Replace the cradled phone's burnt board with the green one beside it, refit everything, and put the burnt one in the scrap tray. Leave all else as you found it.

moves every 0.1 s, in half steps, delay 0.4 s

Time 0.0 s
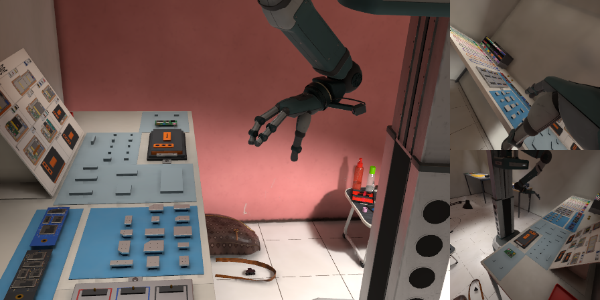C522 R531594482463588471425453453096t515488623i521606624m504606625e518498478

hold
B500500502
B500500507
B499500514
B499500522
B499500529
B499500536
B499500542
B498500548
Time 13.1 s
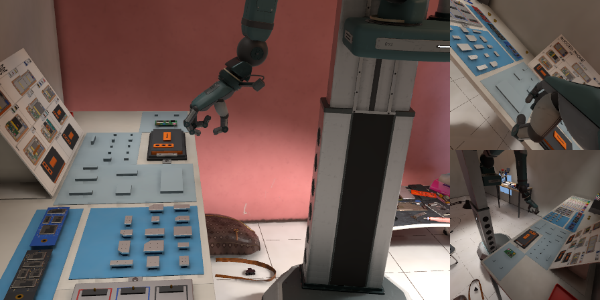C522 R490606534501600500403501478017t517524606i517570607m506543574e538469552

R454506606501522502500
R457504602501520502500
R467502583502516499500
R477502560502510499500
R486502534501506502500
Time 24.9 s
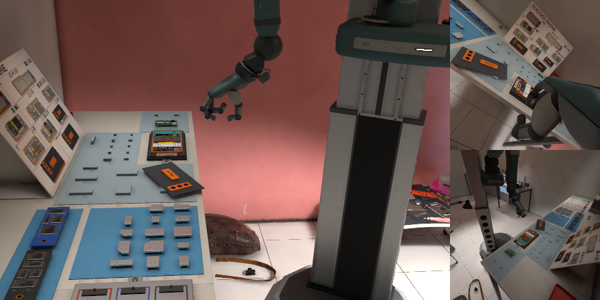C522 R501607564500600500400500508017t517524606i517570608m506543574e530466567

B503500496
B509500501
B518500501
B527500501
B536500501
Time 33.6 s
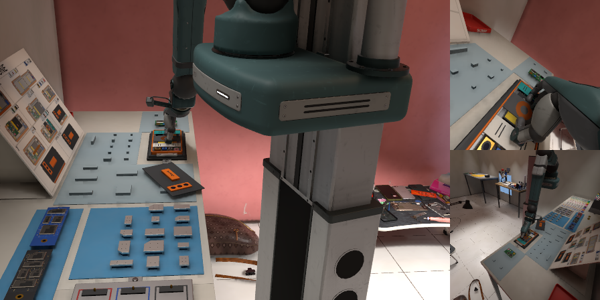C522 R461630580484599500485498599025t516518606i517572608m506543574e485494531

Ri501491496m500500497
Rm500500497
Rm500500497
hold
R500498500t500510497m500500497
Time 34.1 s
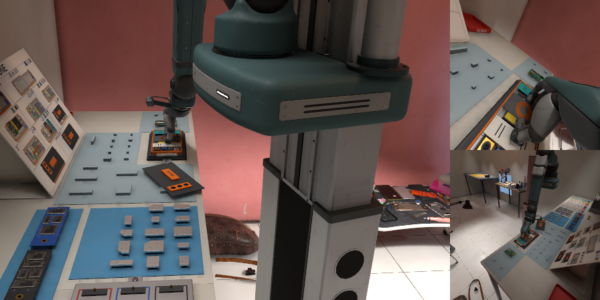C522 R461630580484599499485498599024t516519607i517572608m506543570e485494531

R500490500
R497480495
R492470481503498501500m500501497
R479470457500492500500
R464480428500486500500
R453490412500482500500
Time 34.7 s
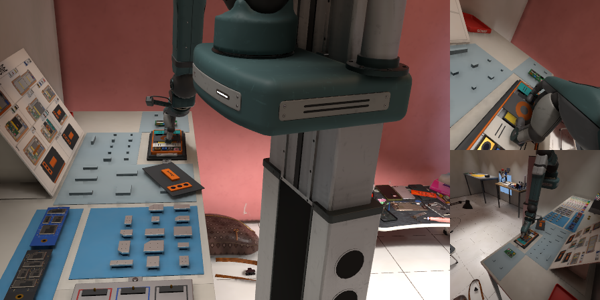C522 R461629580484599500485498599024t516519607i516573608m506544566e485492531

R448498401500480500500
R448500397498478501500
R447500395498478501500
R445500396498476501500
R443500397500474500500
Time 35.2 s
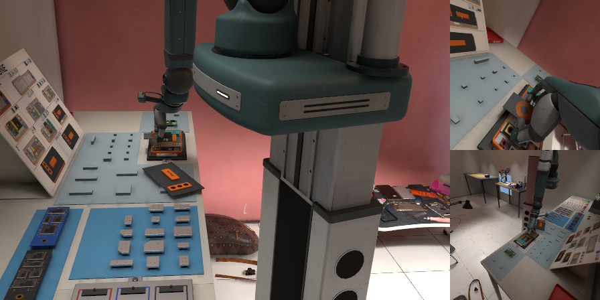C522 R453623564484599499475497597024t516519607i516573608m506545563e477485525

R443500397500474500500
R444500394498472501500
R444500394497472499500
R444500394497470499500
R444502394500470500500
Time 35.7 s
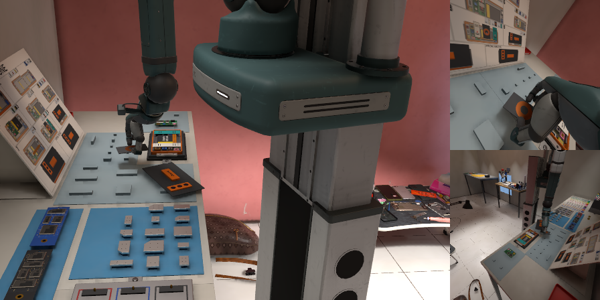C522 R440623537485599495455497589024t516519607i516573608m506545563e462484515

R445506396500470500500
R452518410498474501500
R464536431498480501500
R479544457498488501500
R490536481
